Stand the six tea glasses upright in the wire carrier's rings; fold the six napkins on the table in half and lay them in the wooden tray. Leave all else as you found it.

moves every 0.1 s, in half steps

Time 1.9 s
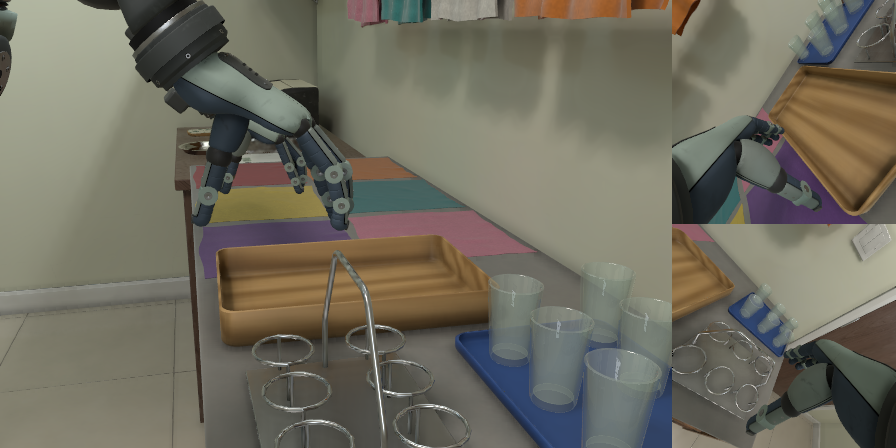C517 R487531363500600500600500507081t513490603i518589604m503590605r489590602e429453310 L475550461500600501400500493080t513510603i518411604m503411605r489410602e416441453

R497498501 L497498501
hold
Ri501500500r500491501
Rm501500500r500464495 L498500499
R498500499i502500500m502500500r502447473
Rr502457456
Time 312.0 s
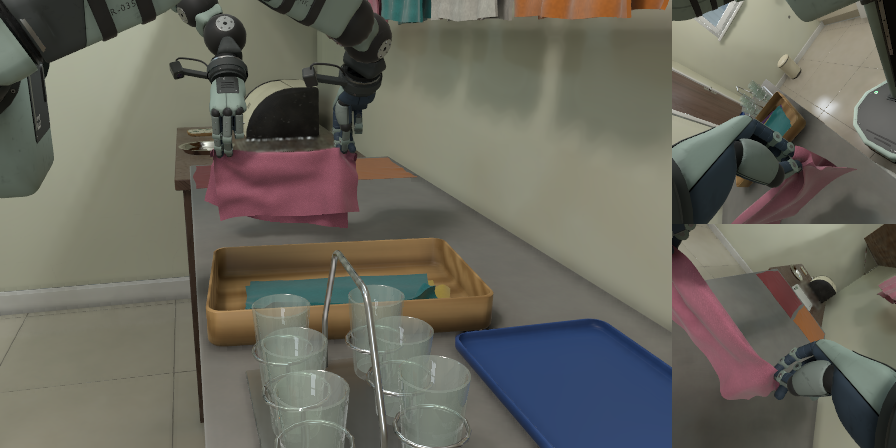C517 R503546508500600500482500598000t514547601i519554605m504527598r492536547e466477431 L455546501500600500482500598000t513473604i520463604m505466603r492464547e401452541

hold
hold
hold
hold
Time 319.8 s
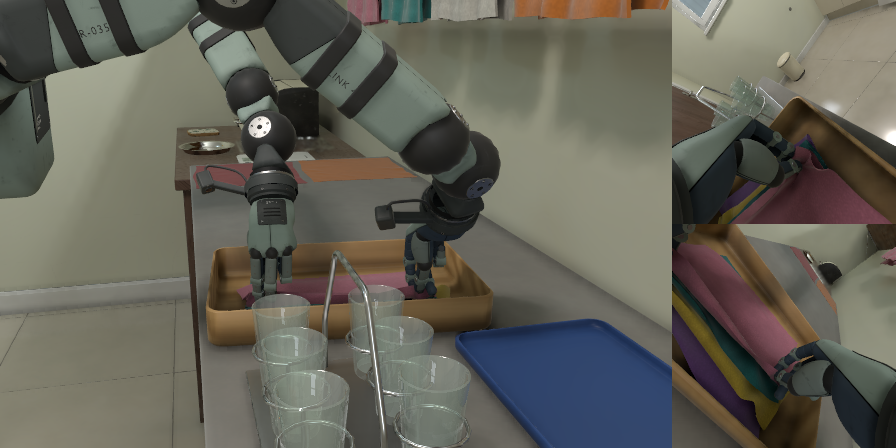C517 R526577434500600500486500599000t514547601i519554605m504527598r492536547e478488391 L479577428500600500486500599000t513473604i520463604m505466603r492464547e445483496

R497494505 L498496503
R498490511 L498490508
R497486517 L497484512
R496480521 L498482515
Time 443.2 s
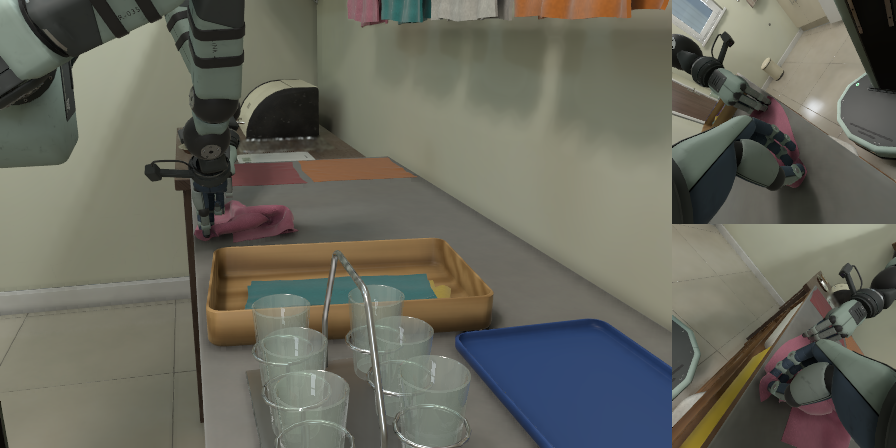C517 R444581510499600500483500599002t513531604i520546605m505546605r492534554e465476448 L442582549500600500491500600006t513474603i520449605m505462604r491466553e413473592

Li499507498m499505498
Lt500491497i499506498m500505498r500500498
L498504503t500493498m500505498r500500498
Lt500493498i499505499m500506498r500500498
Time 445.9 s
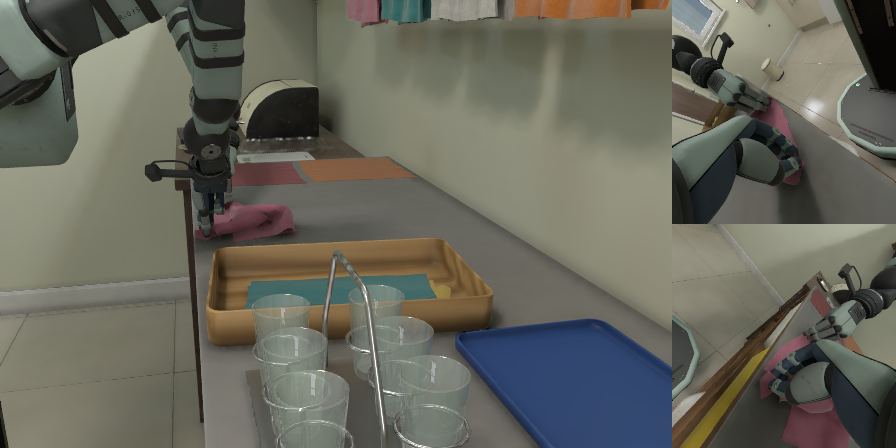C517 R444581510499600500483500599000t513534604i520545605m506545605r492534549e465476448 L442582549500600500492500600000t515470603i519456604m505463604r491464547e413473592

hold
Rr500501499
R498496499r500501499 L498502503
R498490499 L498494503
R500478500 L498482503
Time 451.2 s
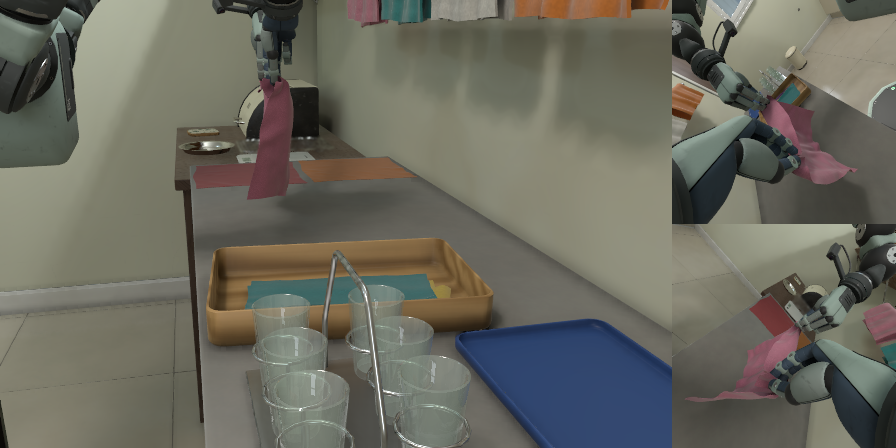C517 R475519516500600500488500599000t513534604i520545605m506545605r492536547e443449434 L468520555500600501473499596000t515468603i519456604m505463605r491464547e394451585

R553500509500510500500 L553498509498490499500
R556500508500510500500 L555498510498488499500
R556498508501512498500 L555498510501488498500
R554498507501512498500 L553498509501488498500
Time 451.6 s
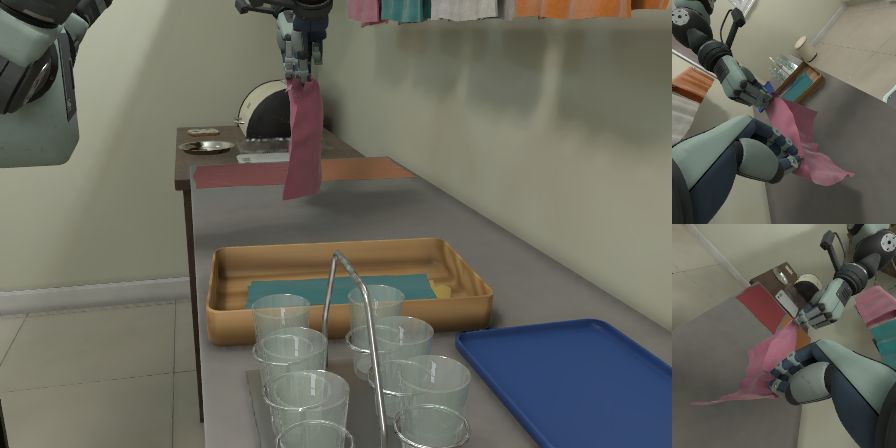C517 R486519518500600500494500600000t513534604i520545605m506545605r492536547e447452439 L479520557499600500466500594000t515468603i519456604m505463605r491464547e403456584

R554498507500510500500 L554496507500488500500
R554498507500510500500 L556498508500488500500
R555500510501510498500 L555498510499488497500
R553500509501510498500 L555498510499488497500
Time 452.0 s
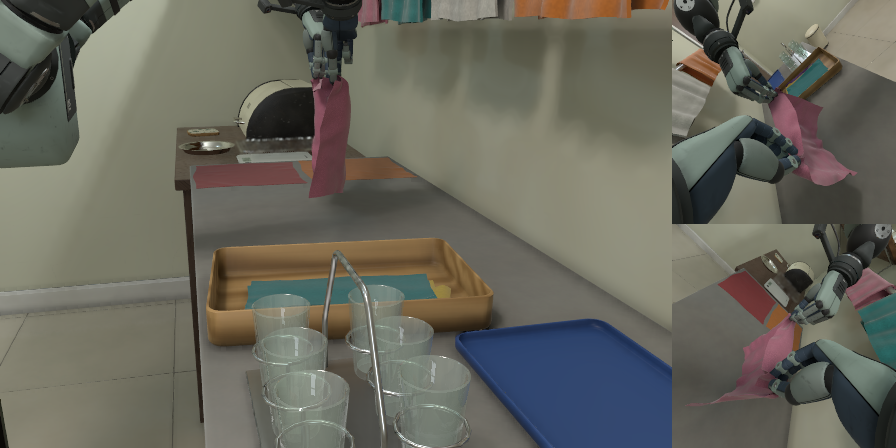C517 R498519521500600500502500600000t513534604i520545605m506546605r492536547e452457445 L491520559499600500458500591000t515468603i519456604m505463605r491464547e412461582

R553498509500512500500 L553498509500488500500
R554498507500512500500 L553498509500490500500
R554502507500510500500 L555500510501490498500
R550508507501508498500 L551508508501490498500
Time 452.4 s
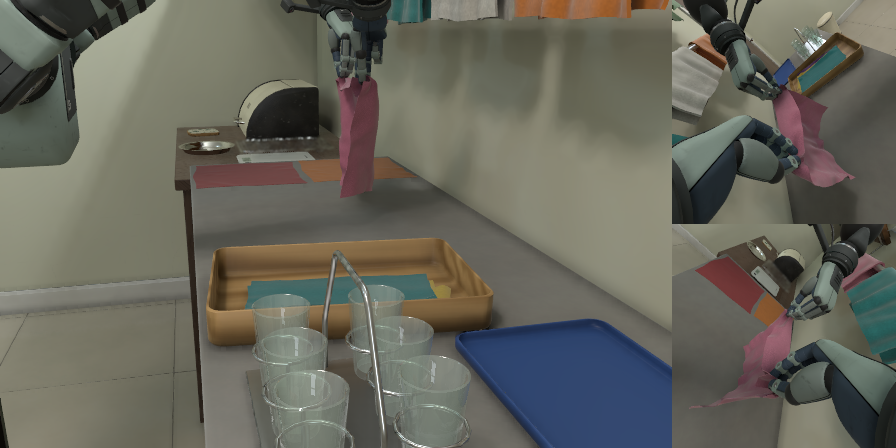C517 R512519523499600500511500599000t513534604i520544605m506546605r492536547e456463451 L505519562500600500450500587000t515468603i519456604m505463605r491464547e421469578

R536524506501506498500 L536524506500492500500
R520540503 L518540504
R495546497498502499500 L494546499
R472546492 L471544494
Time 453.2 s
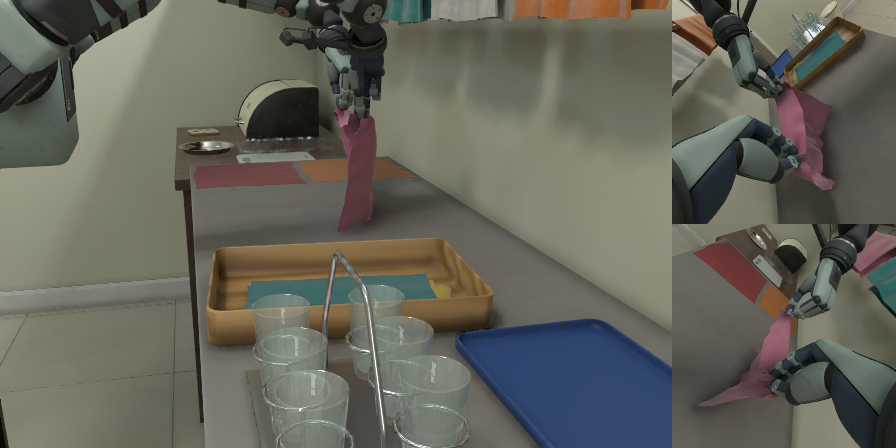C517 R510534523500600500514500599000t513534604i520544605m506546605r492536547e459466449 L503535562500600500447500585000t515467603i519456604m505463605r491464547e421471580

R499502497
hold
hold
hold
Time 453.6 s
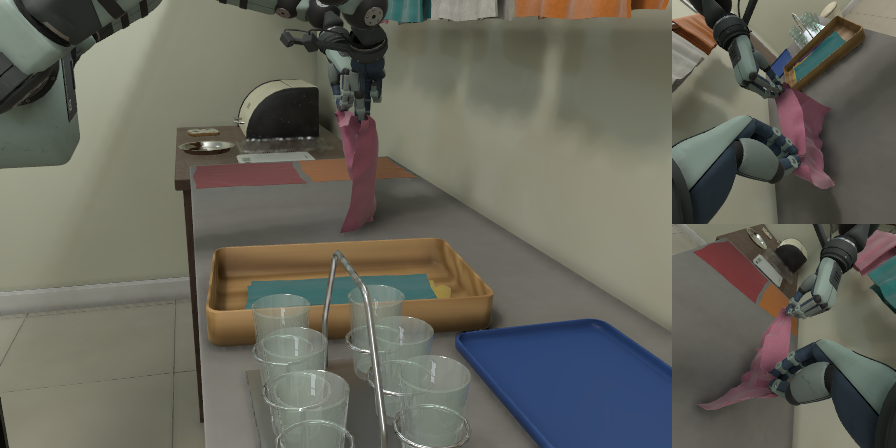C517 R510535523500600500514500599000t513534604i520544605m506546605r492536547e459466449 L503535562500600500447500585000t515467603i519456604m505463605r491464547e421471580

hold
R482516496 L482516496
R465534493500498500500 L465534493
R457540490 L454540491500502500500e482496522
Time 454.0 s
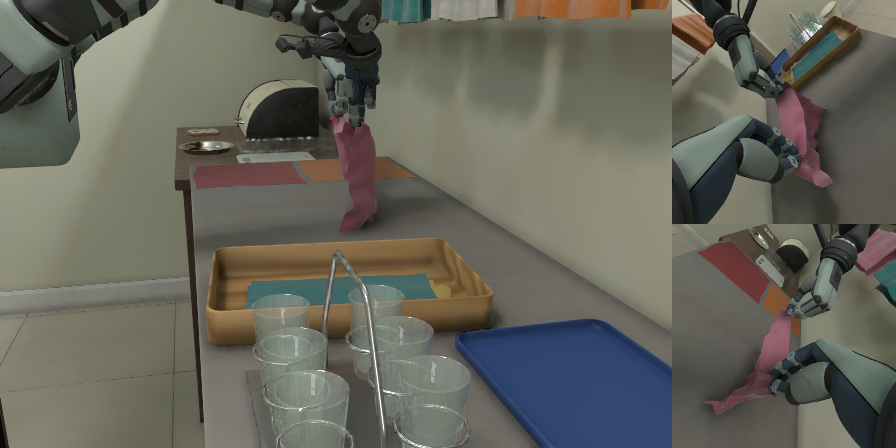C517 R507539522500600500514501599000t513534604i520544605m506546605r492536547e459465448 L500539561500600500447500585000t515467603i519456604m505463605r491464547e419469582

R455538489500496500500 L454538491501504498500
R455538489500494500500 L454538491500506500500
R457538490500492500500 L457536490500508500500
R457536490500490500500 L457536490500510500500
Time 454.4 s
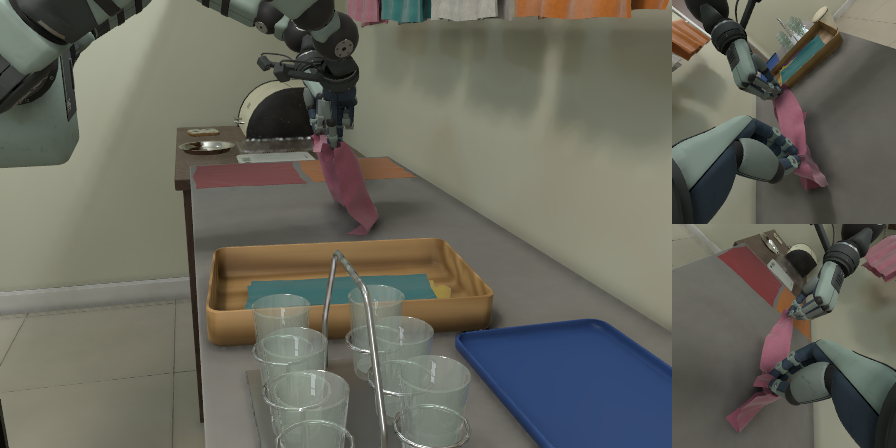C517 R497547520500600500510500600000t513534604i520544605m506546605r492536547e459465445 L490547559500600500451500587000t515467603i519456604m505463605r491464547e415468586

R455536489500490500500 L456538492500508500500
R455536489500492500500 L454536491500508500500
R455538489500492500500 L454536491500510500500
R455538489500492500500 L455536489500510500500
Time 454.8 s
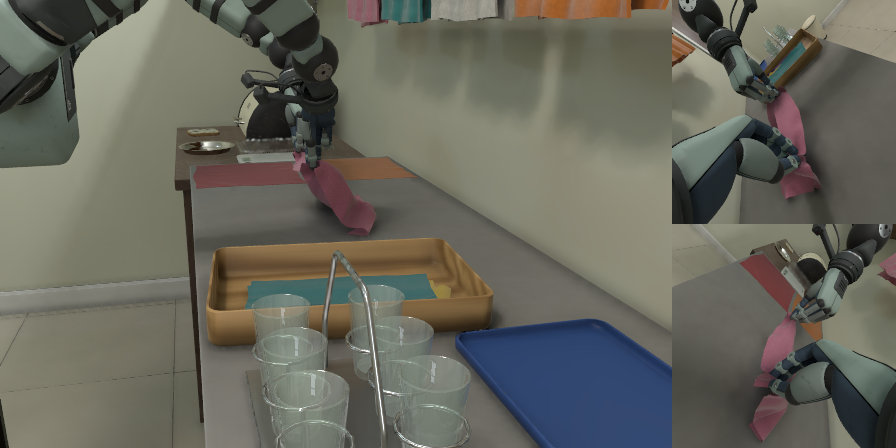C517 R488555518500600500503500600000t513534604i520544605m506546605r492536547e459466443 L481555557500600500457500590000t515468603i519456604m505463605r491464547e413468588

R454536491500490500500 L456538492500508500500
R454536491500490500500 L456536492500508500500
R454536491500492500500 L454534491500508500500
R453534488500492500500 L452534490500508500500
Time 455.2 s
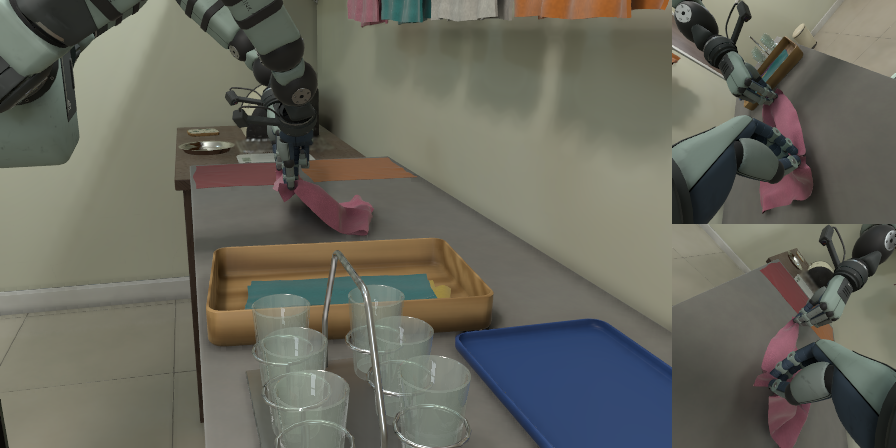C517 R479563516500600500496500600000t513534604i520544605m506546605r492536547e460467443 L472564555500600500463500593000t515468603i519456604m505464604r491464547e412469589

R453534488500490500500 L452534490500510500500
R452534490500490500500 L452534490500510500500
R452534490500492500500 L454534491500508500500
R452532490500492500500 L452532490500508500500
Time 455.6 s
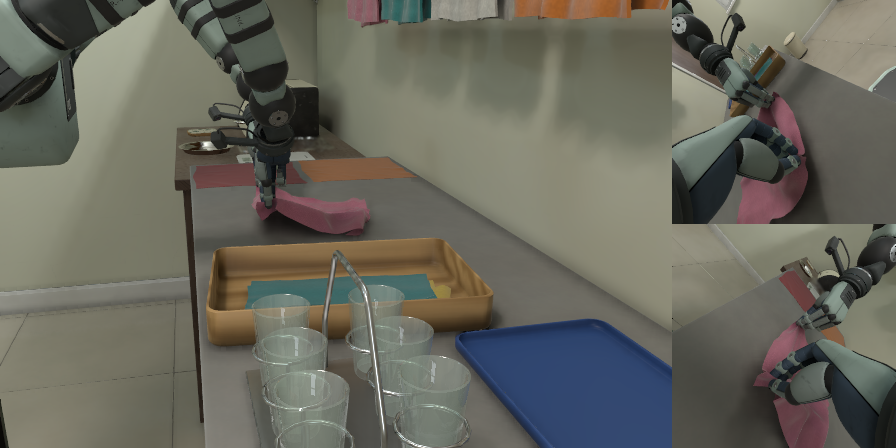C517 R469571514500600500490500599000t513534604i520544605m506546605r492536547e462470444 L462571553501600500469500595000t515468603i519456604m505464604r491464547e412470590

R452532490500490500500 L452532490500508500500
R451530489500490500500 L450530490502508501500
R449526488500492500500 L450524490502508501500
R452518490500494500500e507516500 L454518491500508500500
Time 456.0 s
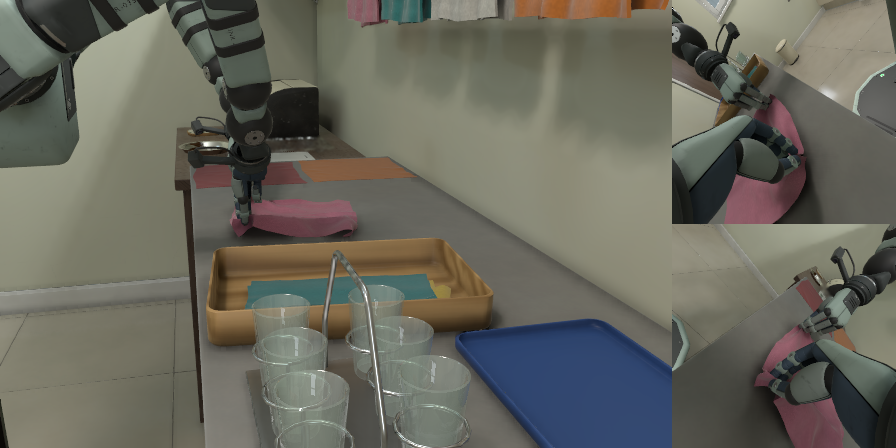C517 R459577512500600500483500599000t513534604i520544605m506546605r492536547e463472446 L451578551500600500475500597000t515468603i519456604m505464604r491464547e412471591

R460514492500494500500e507514500 L461514491500506500500
R472510492 L469510493500504500500
R480506495500496500500 L478506494500504500500
R486504496
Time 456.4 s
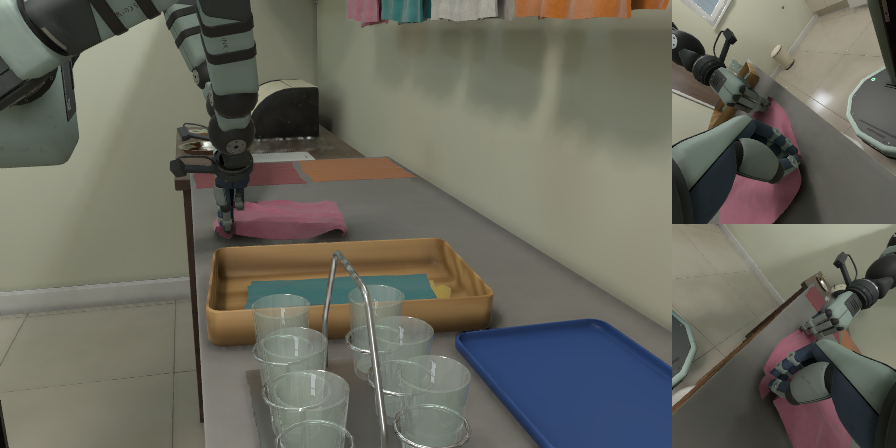C517 R452580511500600500480500598000t513534604i520544605m506546605r492536547e464474446 L445580549500600500479500598000t515468603i519456604m505464604r491464547e412472592

R495500497 L496500500
hold
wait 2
R498500499 L498500499
R498502499 L498502499
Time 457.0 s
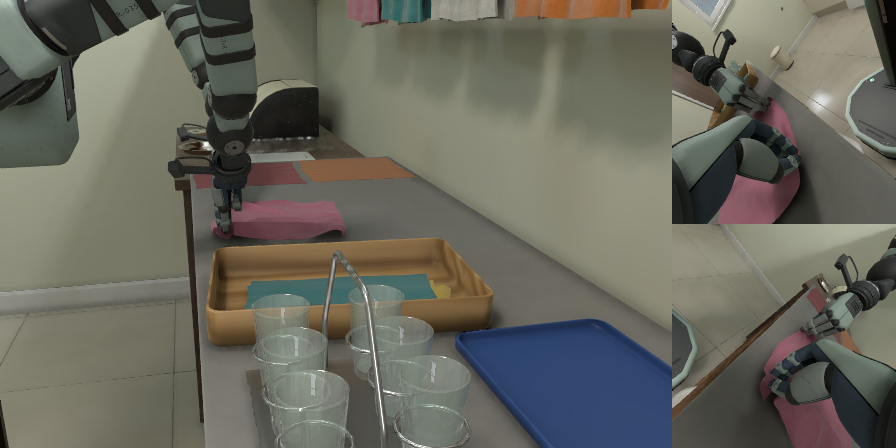C517 R452580510500600500479500598000t513534604i520545605m506546605r492536547e464474446 L445581549500600500479500598000t515468603i519456604m505464604r491464547e412472592

hold
R498502499 L498502499
R498504499 L498504499
hold
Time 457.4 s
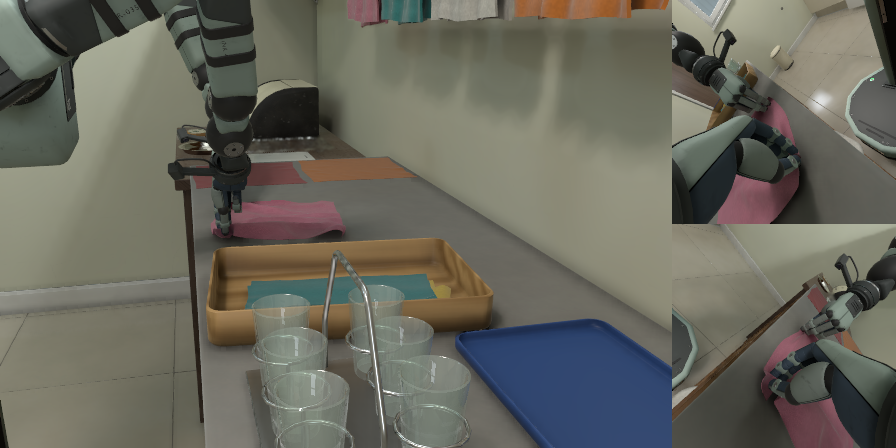C517 R451581510500600500479500598000t513534604i520545605m506546605r492536547e464475446 L445581549500600500479500598000t515468603i519456604m505464604r491464547e412472592

R499502497 L498502499
R499502497 L498502499
R498502499 L498504499
R498502499 Li499505498
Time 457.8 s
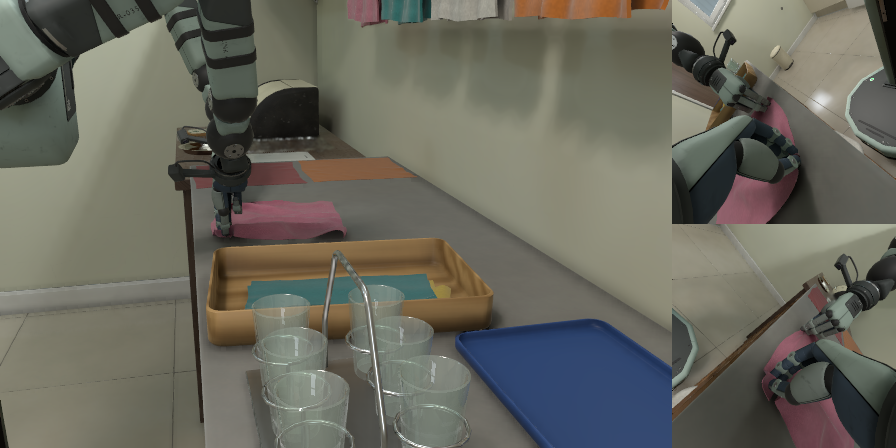C517 R452581510500600500479500598000t513534604i520545605m506546605r492536547e465476447 L445582549500600500479500598000t515468603i519456604m505464604r491464547e413473592

hold
hold
R499502497t501509497i499496499m499495498 Lt499493497i500502499m500502498r500500501
R499502495t500499499i500505500m499504499r500499503 L498502503t498504500i501493501m501489501r500501504
R501504491t500486501i500513501m499514501r500499504 L497502505t498515501i501485501m501479502r500502506
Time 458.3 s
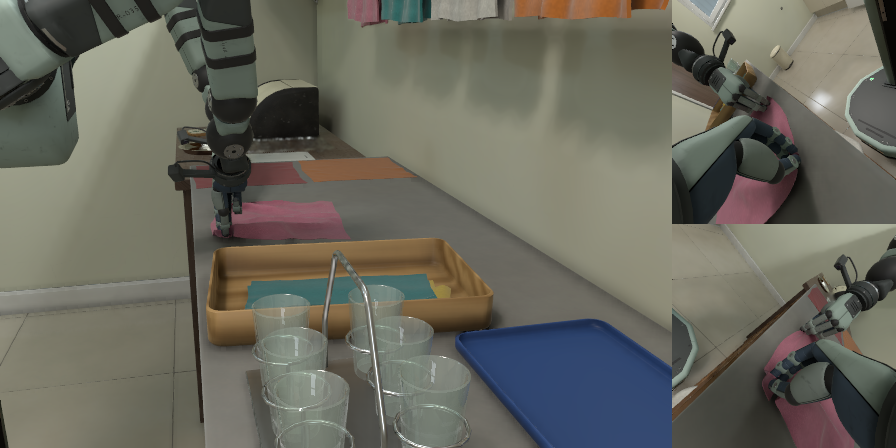C517 R452581510500600500479500598001t513533603i520546605m505548605r492535549e465476446 L444582550500600500479500598000t515469603i519453604m506460604r491465549e413473592

R501504491t500482501i500517500m500516500r500497506 L497500505t497520502i501484501m500473502r500500506
R501502491t500483501i500518501m500514501r500499506 L497500505i500480500m499477500r500501504
R501502491t499487500i500515500m500510500 L499500506i500483500m498481499r500501503
R500502493t499490500i500512500m500507500 L499500506t500505500i499487500m498486499
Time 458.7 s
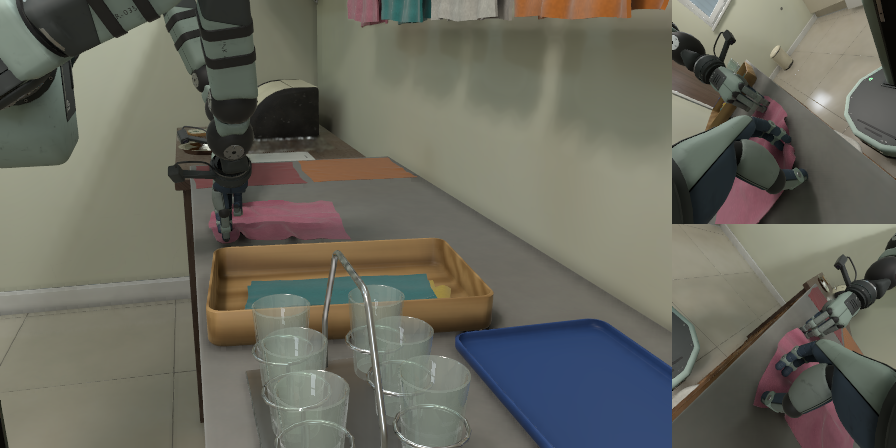C517 R452581508500600500479500598035t513516604i519562605m505563605r492534555e465475445 L444582551500600500479500598041t513485605i520431605m505432604r491466555e412473593

R499502495 L499500506i500498500m500498500
R499502495500500500500t500496500m500503501 L497500505i500504500m501504501
R500502493t501506500i501501501m500500501 L497500505m501506501
R500502493t501514499i500495501m500496500r500500498 L496500507t499502500
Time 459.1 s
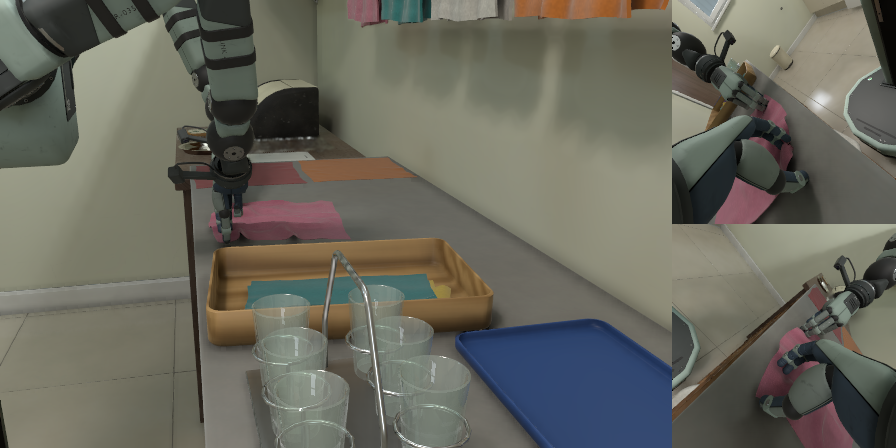C517 R452581507500600500479500598040t513515604i520568605m505566605r492534555e465476444 L444582552500600500479500598042t513487604i520433605m505433605r491466555e412473593

R500502493t501519497i500491499m500492498 L498500508i500502500m500503500
R500502493m500493498r500500497 L499500506
R500502493i500492499m500495499 L498500503t500501500
Rt499487503i500501501m500503502r500500502 L498500503
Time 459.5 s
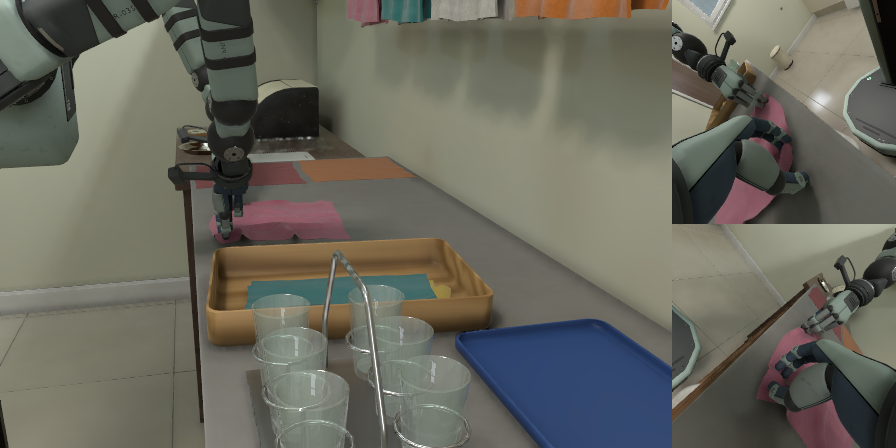C517 R452581507500600500479500598016t513530601i520560604m505558603r492534552e465475443 L444582554500600500479500598041t512488604i520434605m505435605r491466555e411473594

hold
R498502499i500504501
Lt500499500
Rt500495500i501503501
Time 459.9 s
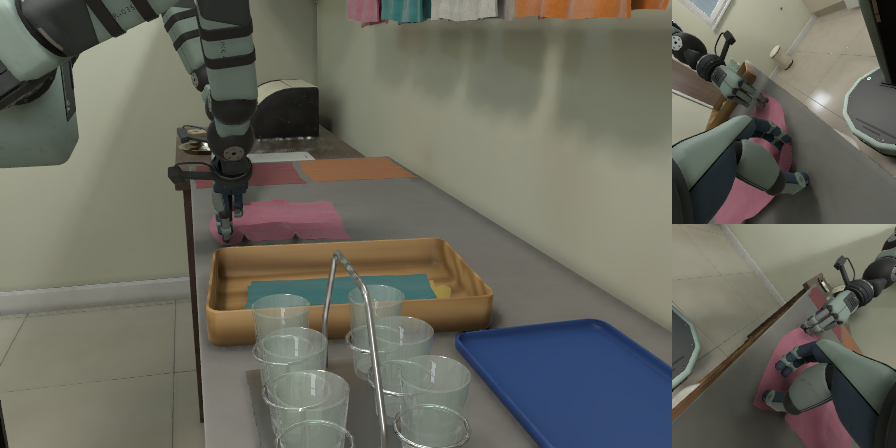C517 R452581507500600500479500598030t512519605i520561605m505562605r492534555e465475443 L444582554500600500479500598041t512488604i520434605m505435605r491466555e411473594

Rt500495500i501503501m500502500
Rt500494500i501504501
Rt500498500m500501500 Lt500498500
R498498499t500503500i500499500m500499500 L498494499t500496500i500503500m500503500
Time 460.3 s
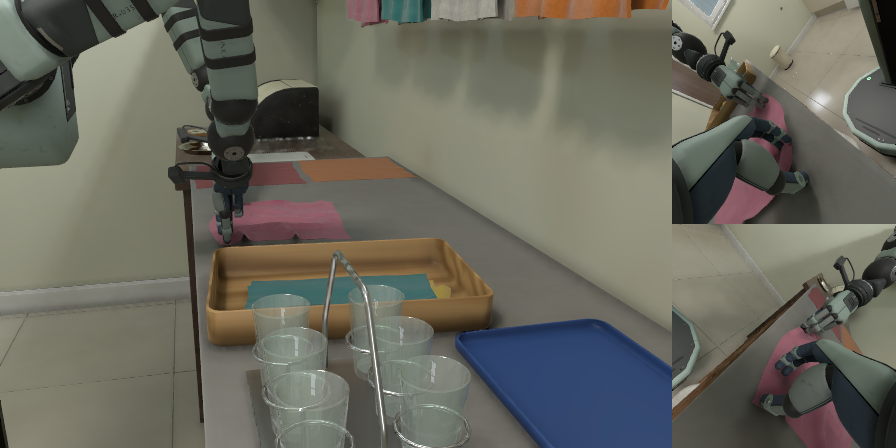C517 R453581506500600500479500598036t512514604i520562606m505563605r492534555e465475443 L444582554500600500479500598040t512487604i520434605m505435605r491466555e411473594

R497490498t501510499i500496499m500496499r500500499 L498484499t500495500i500505500m500505500
R500476500t501514497i499493498m500494498r500500497 L498470499t500495500m500504500
R505462503t501514497i499492498m500493498 L498458496t500496500i500501500m500501500
R522460514t500495501i500503501m500501501r500500501 L498458492t501500500m500501500
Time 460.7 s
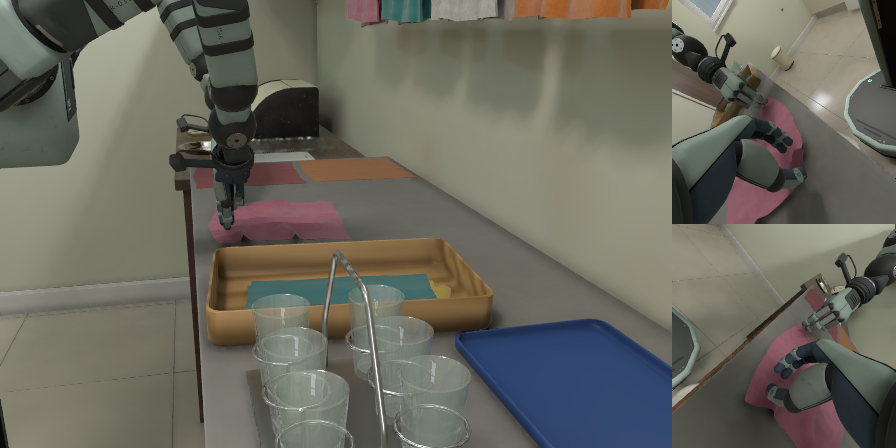C517 R454576507500600500479500598015t513528602i519555604m505557603r492534553e463471442 L444575554500600500479500598031t512482604i520439605m505439605r491466555e408468593

R534474518t499491502r500500503 L500474488t500499500i500501500m500501500
R523490512 Lt501493499i500504500m500504499r500500499
L499498497t500499500i500501500m500499500r501500500
Lt500501500m500499500
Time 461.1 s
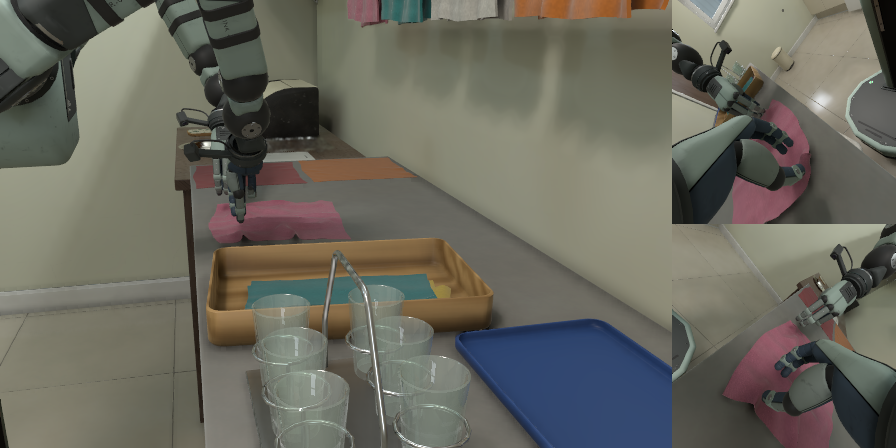C517 R458574509500600500479500598029t512519604i520561606m505560605r492534556e462470442 L444573552500600500479500598026t513479604i520440605m505440605r492466555e406466592

Lr500500501
hold
hold
R507498504 L499498497
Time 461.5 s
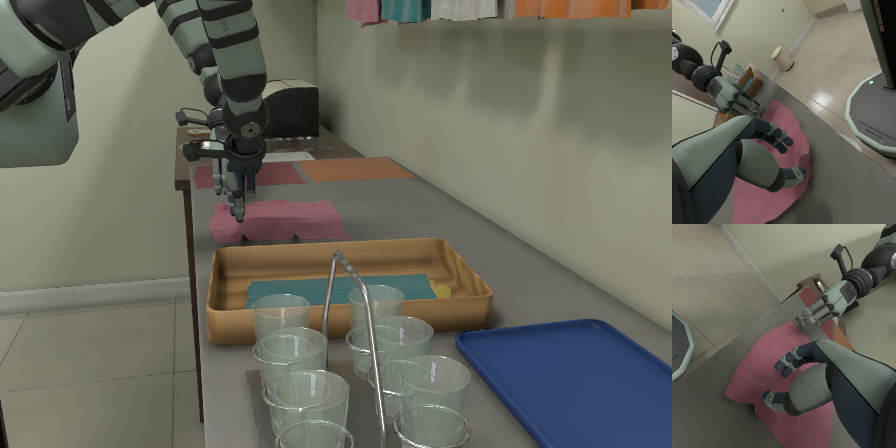C517 R458573509500600500479500598030t512518604i520561606m505560605r492534556e462470442 L444573552500600500479500598029t513482604i520439605m505440605r492466556e406466592

R517496510 L499496495
R527494517 L498496492
R536492522 L499494490
R546492528 L501492487
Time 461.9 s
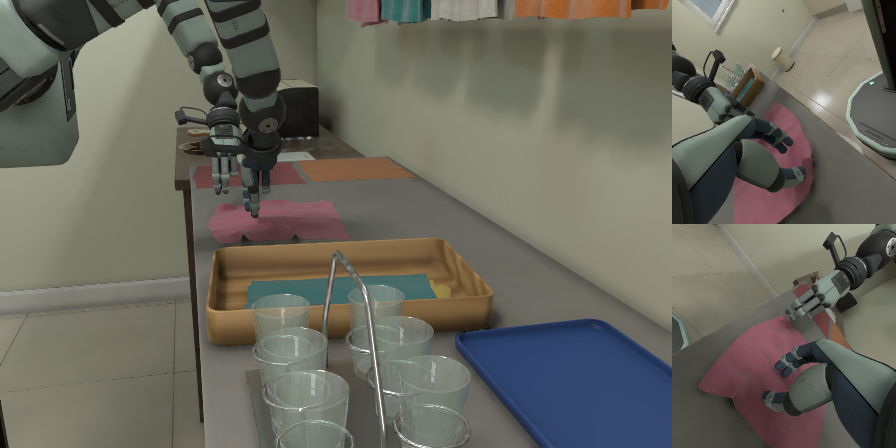C517 R465572514500600500479500598030t512518604i520561606m505560605r492534556e462470445 L444572551500600500479500598029t513482604i520439605m505440605r492466556e406465592

R553490532 L502492485
R558488535 L501492482
R557490537 L501494479
R556494539 L502496471
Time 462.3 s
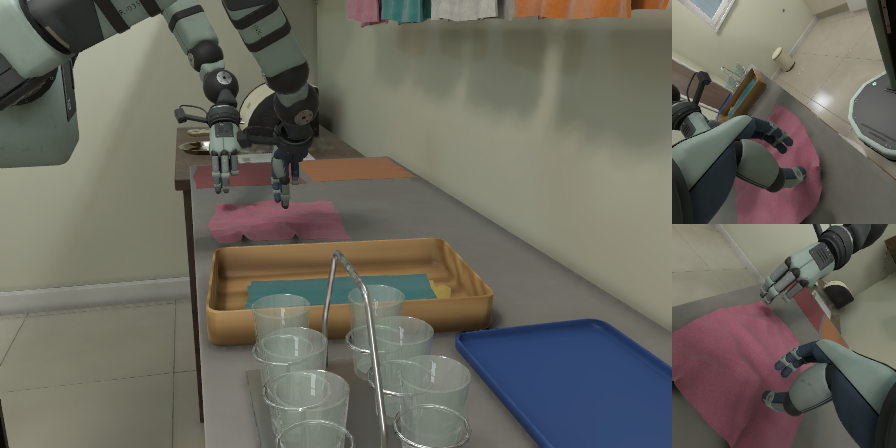C517 R477570522500600499479500598030t512518604i520561606m505560605r492534556e463473450 L445571547500600500479500598029t513482604i520439605m505440605r492466556e407464590

R555496540501502498500 L503498460500502500500
R555500540501504498500 L504500451
R552504541 L505502445
R545506537500504500500 L507504446500502500500
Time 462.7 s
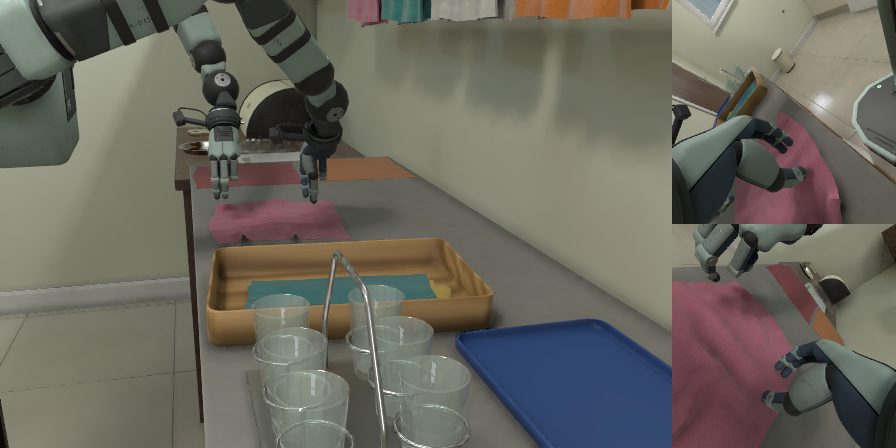C517 R489571531500600500481500598030t512518604i520561606m505560605r492534556e465480458 L446571536500600500480500598029t513482604i520439605m505440605r492466556e412465585

R537504532 L506502452
R526502523 L502502462
R517502515501502498500 L501502472
R508500507 L499500486
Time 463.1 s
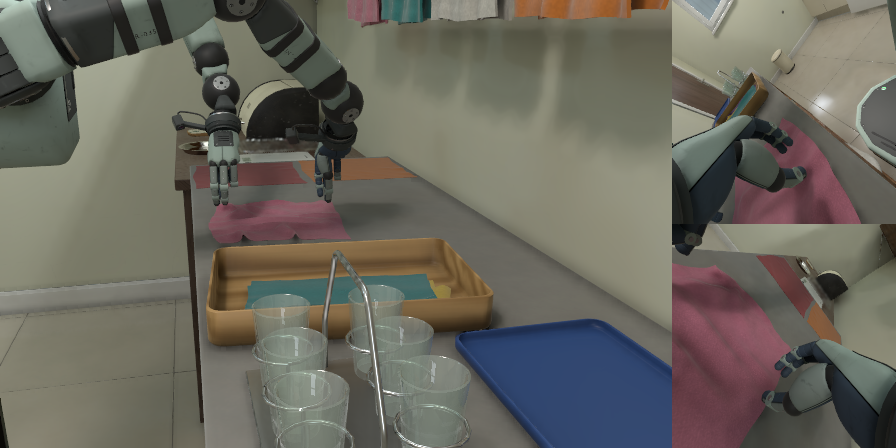C517 R495572536500600500483500599030t512518604i520561606m505560605r492534556e466485463 L448572529500600500481500598029t513482604i520439605m505440605r492466556e417465581

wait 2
R498500499
hold
L498500499
R498504499 L498504499
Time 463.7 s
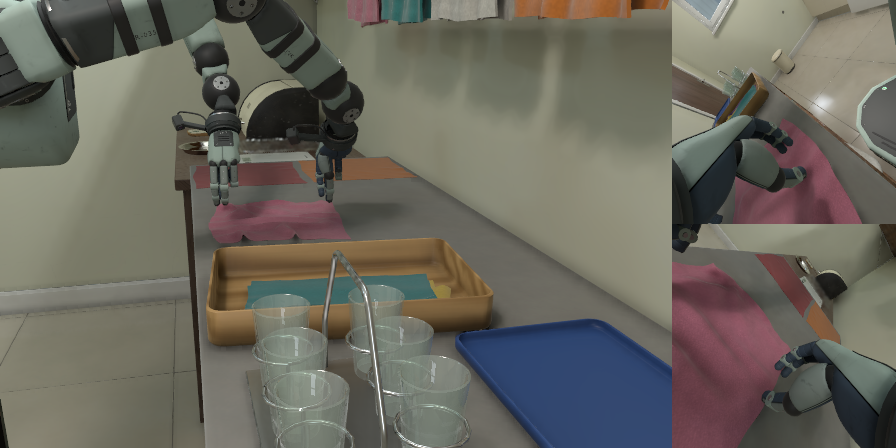C517 R495572536500600500483500599030t512518604i520561606m505560605r492534556e466486463 L448572529500600500481500598029t513482604i520439605m505440605r492466556e417465580

R498510499 L498510499
R501518498500498500500 L498518496
R501522498 L498524496
R501524498 L498526496
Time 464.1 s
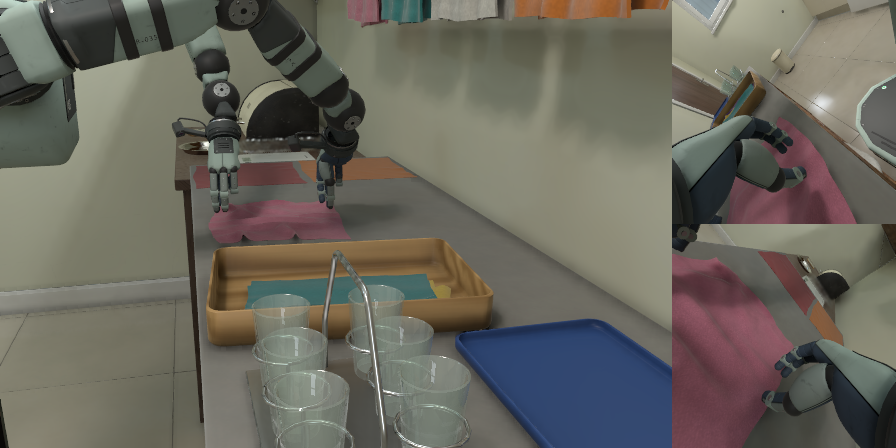C517 R495575536500600500482500598030t512518604i520561606m505560605r492534556e466488464 L447575529500600500481500598029t513482604i520439605m505440605r492466556e419468580

R501524498503498499500 L498524496
R501518498 L498520496
R499514497500500500500 L498514499500500500500
L498508499
